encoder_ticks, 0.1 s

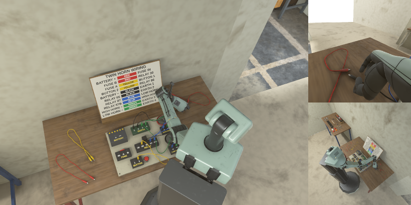R joints -47 33 57 -41 -102 148, 598 310 25, 47 0 -88, -9 -99 -5, 9, tips 22 36 129, 23 76 131, 8 52 89, -13 48 80. Torso joints 690. Base. Camera -411 11 1574, 49 26 -83, 51 -86 3
1512,2423,2692,1579,884,3734,9,22,36,129,23,76,131,8,52,89,-13,48,80,690,0,0,2048

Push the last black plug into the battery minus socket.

1517,2439,2650,1582,902,3752,9,22,36,129,23,77,131,8,52,89,-13,48,80,690,0,0,2048
